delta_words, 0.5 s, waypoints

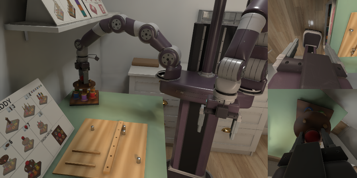R -295 457 1146, 0 100 1, -57 -1 82, 60. L 297 395 558, 0 100 0, -93 0 36, 94. Base. Camera 1377, 2 41 91, 100 -4 0

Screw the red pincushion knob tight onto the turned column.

R right 0 ccw 64 tipright 1 L right 0 tipaway 0
